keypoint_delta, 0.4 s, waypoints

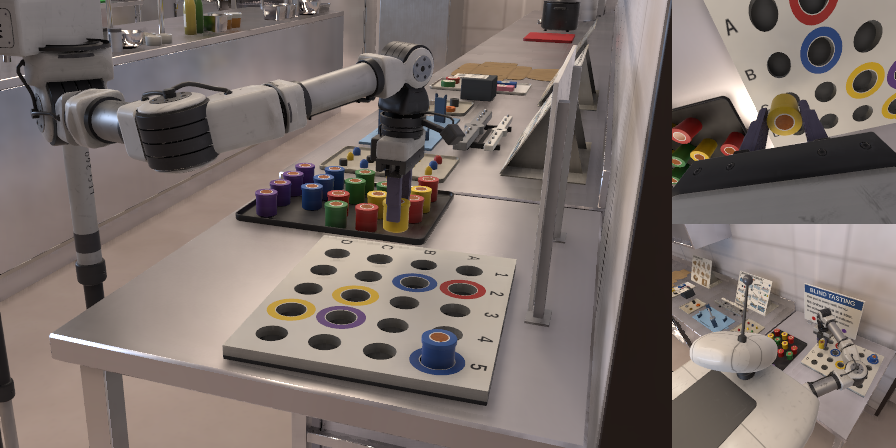R 104 380 1112, -1 100 0, -35 0 -94, 41. Base. Camera 487, 1 34 94, 100 -2 0

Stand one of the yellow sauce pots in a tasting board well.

R480500356499500491503500510 B500500500
